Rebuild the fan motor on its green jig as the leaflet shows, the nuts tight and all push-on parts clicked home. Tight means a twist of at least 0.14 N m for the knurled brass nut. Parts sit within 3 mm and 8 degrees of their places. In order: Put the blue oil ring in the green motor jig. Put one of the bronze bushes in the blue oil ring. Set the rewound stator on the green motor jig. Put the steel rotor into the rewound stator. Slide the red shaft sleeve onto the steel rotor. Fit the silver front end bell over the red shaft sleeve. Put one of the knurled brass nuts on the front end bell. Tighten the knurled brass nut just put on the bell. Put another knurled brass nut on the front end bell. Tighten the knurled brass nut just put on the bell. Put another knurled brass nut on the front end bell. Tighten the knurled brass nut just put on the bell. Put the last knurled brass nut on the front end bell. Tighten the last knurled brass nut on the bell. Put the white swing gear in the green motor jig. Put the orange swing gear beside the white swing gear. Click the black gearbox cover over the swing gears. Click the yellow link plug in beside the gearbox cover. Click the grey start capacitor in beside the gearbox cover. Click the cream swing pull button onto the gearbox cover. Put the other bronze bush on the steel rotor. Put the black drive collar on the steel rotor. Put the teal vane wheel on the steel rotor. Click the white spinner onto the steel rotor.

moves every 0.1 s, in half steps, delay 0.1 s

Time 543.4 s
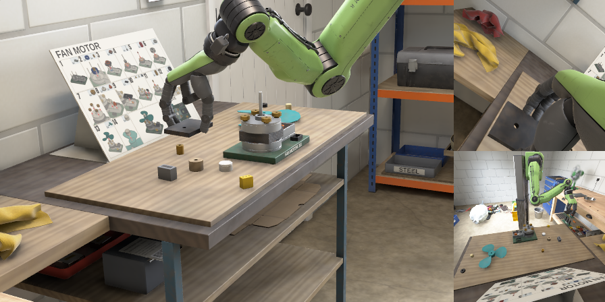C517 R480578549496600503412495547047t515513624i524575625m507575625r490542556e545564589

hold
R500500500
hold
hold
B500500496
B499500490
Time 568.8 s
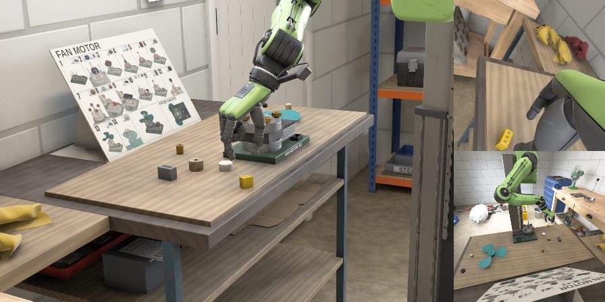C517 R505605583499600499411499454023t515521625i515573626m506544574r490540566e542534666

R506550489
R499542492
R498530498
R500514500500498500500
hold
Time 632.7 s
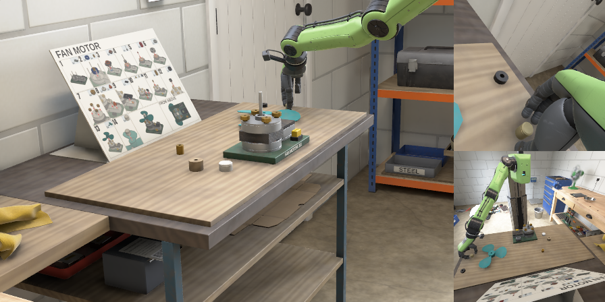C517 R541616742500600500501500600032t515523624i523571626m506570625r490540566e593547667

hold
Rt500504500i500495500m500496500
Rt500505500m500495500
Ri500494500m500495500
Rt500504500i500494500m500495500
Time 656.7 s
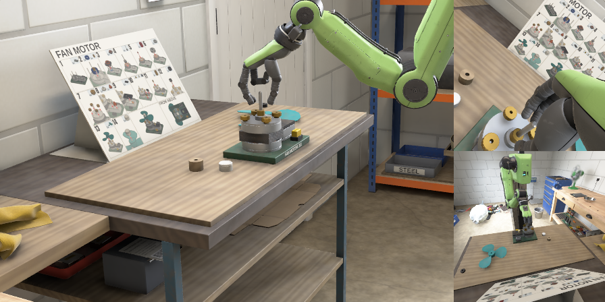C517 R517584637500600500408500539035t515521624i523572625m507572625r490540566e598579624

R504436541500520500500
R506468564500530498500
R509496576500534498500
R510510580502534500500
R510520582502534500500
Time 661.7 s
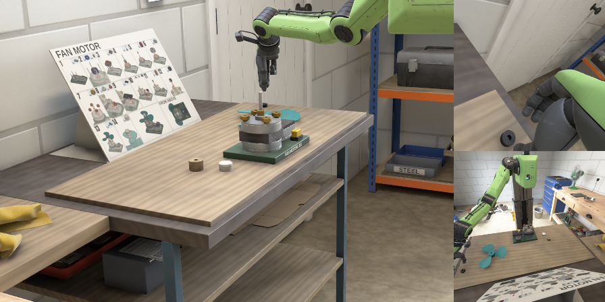C517 R524605758500600500505500600038t515520624i523573625m507573625r490540566e576552680

hold
hold
hold
R497524504500494500500
R497546506500488500500
R495552503500486500500
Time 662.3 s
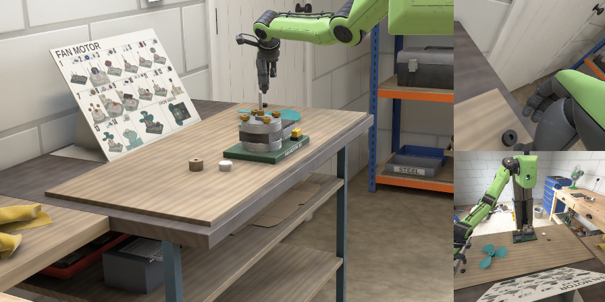C517 R524608758500600500502500600038t515520624i523573625m507573625r490540566e576552680

R496546501500488500500
R498536502500492500500
R500524500500494500500
R500512500
R500504500
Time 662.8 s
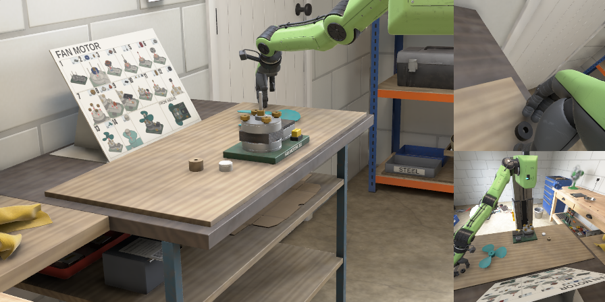C517 R524618758500600500494500600038t515520624i523573625m507573625r490540566e572551679

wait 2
Rt500504500i500496500m500495500
hold
Rt500504500i500496500m500495500
Rt500503500i500496500m500495500
Rt500503500i500496500m500495500
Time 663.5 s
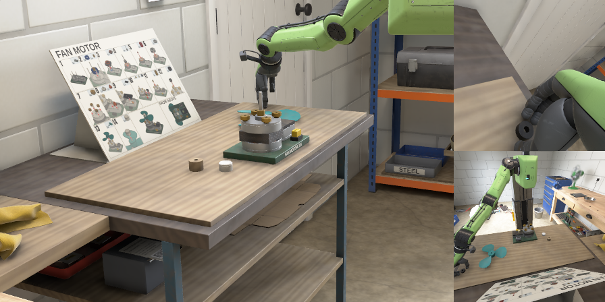C517 R524618759500600500494500600029t515524624i523569625m507568625r490540566e572551679

Rt499503500i500496500m500495500
Rt499503500i500496500m500495500
Rt500503500i500496500m500495500
Rt500503500i500496500m500495500
Rt500499500i500495500m499500500
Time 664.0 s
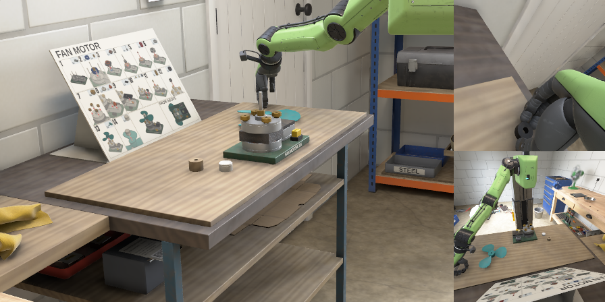C517 R524618759500600500494500600020t515527624i523563625m507561625r490540566e572551679

Rt500501500i500499500m499499499
Rt501507498i500498499m500496498r500500499
Rt501514497i499497499m500494498r500500497
Rt501511497m500495498
Rt501510498i499496499r500500497
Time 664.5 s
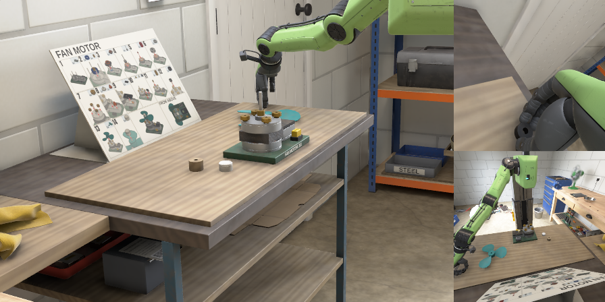C517 R524618759500600500494500600017t515528624i524561625m506559625r490541565e572551679

Ri499495498m500494498r500500497
hold
Rt500510498r500500497
hold
R500484498502504500500t500512497r500501497
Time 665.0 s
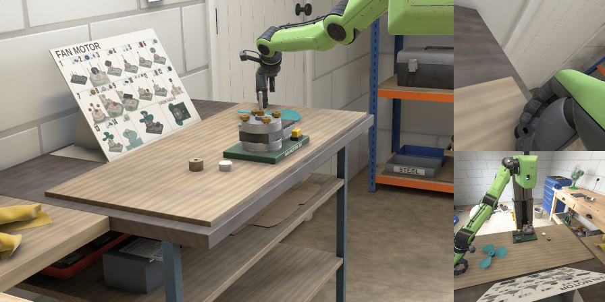C517 R524618759500600500494500600017t515528624i523561625m507559625r490541560e572551679

R499458496502508500500
R497442483502510498500t501512497r500501498
R494442463500508498500t501513497i499495499m499493497r500501498
R490456436500502498500t501514496i499494498
R485466417502496498500r500501499
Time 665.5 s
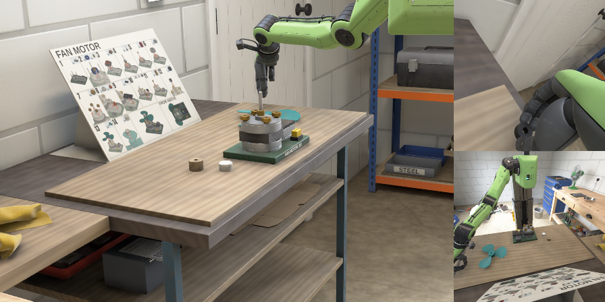C517 R523608755501600501500499600016t515529624i523561625m507559626r490542557e577555679

R482472404500490498500
R481474398500484498500m500492496
R480474396500478498500
R480474396500476498500
R478474393498474500500
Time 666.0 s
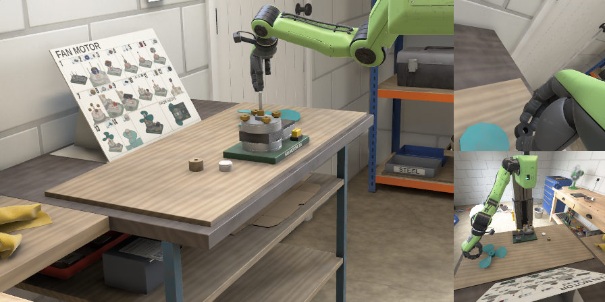C517 R519599731502600504489497599016t515529624i523561625m506559625r490543556e588565673

R478474393498470500500
R478474393498468500500
R480474396498466500500
R477474397498464498500
R479474400496464497500
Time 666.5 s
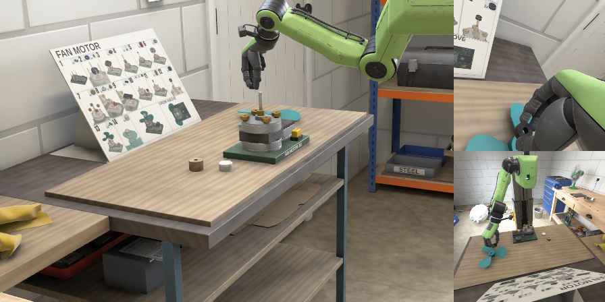C517 R514591701501600504460497592016t515529624i523561625m506559625r490543556e590574662

R479476402496464499500
R480478406498464500500
R481476410498464500500
R483476412498466500500
R483478414498466500500
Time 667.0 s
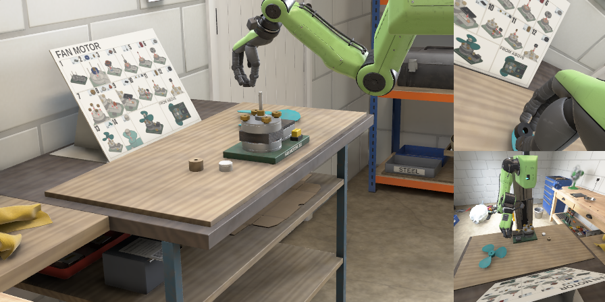C517 R509585677500600502433499574016t516529624i523561625m506559625r490543556e585580649

R485478417498464500500
R484478419498464500500
R486480421498466500500
R486480423498466500500
R487480427498466500500
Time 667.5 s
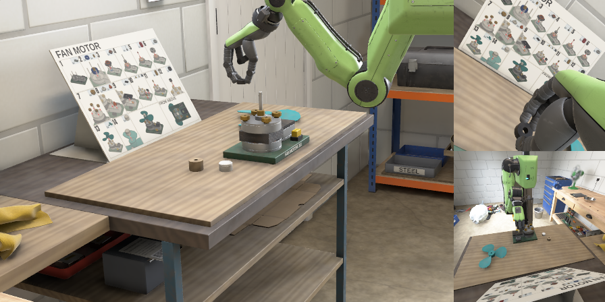C517 R506579658500600501414499551016t516529624i523561625m506559625r490543556e578582637

R488484435498470500500
R490486448498476500500
R493490465498484500500
hold
R499500494
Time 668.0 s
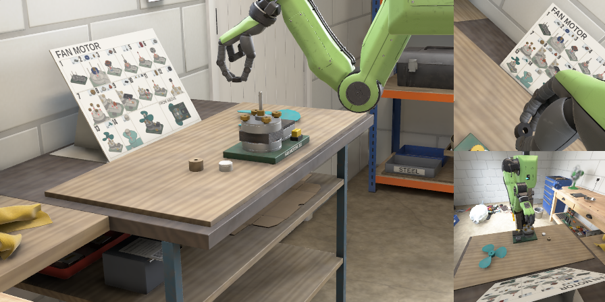C517 R503575643500600500404500528016t516529624i523561625m506559625r490543556e571582624

hold
hold
R500500500
Rt499514496i500495499m499493497 B499500500
B490500501
B476500502
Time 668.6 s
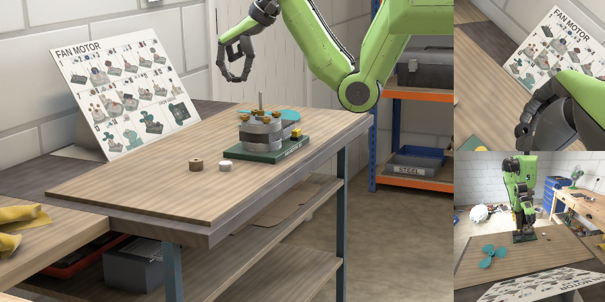C517 R503575642500600500404500528016t515529624i524561625m506559625r490543556e571582624

B465500503
B465500503
B475500503
hold
hold
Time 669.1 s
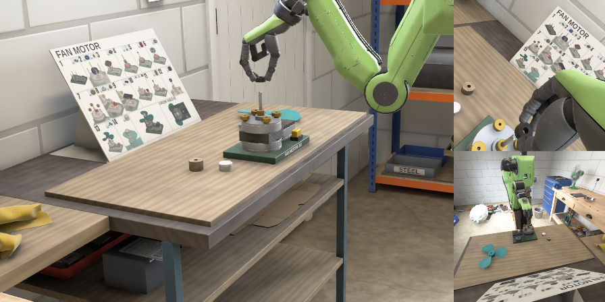C517 R518574636499600500404499527016t514529624i524561625m506559625r490543556e585582619

hold
hold
hold
hold
Rt501513496i499494498
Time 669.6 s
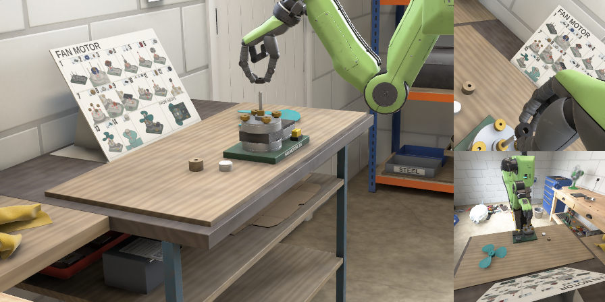C517 R517575637500600500404500527016t514529624i524561625m506559625r490543556e585582619

hold
hold
hold
R500508500
R500520500
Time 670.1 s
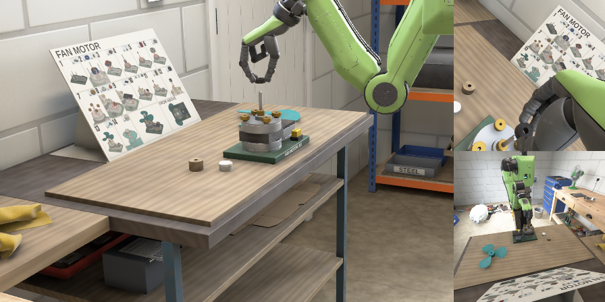C517 R517575637500600500404500527016t514529624i524561625m506559625r490543556e585582619

R500522500
R500514498
R500506498
hold
Rt502514496
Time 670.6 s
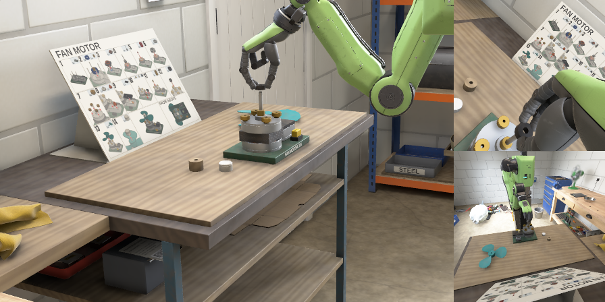C517 R517579637500600500404500527016t514529624i524561625m506559625r490543556e588584618

R500500500
hold
R500500500
R498502502
R498504502
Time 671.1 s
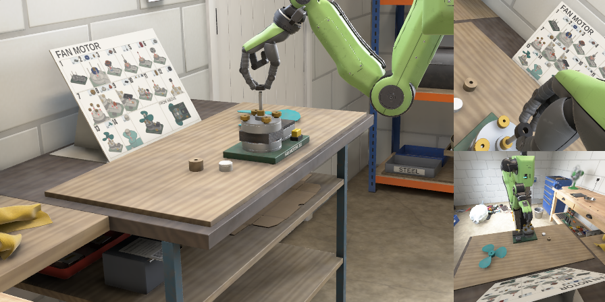C517 R516579637500600500404500527016t515529624i524561625m506559625r490543556e588584618

R500506500
R500506500
R500506500
R500506500
R500506500
